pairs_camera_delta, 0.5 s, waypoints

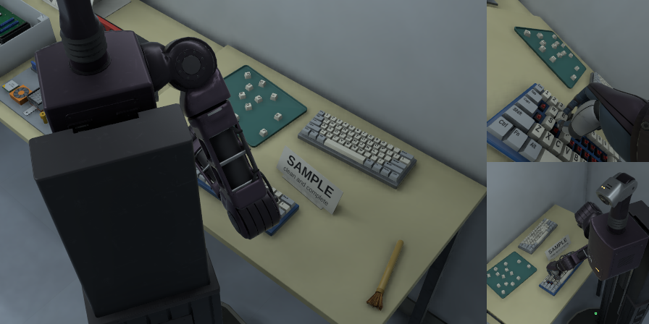R -49 2 1589, 2 65 76, 65 -59 48, 5, tips 13 26 104, 13 51 105, 6 37 55, -8 36 48, -18 35 44. Base. Camera 1260, -2 -64 -76

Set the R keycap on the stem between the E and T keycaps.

position x=+0 y=-2 z=-3 grip=+4 thumb thumb_x=+0 thumb_y=-3 thumb_z=+0 index index_x=+0 index_y=+4 index_z=+0 middle middle_x=+0 middle_y=-1 middle_z=+3 ring ring_x=+0 ring_y=-2 ring_z=+2 little little_x=+0 little_y=-2 little_z=+3 | base forward=+0 left=+0 turn_left=+0.0
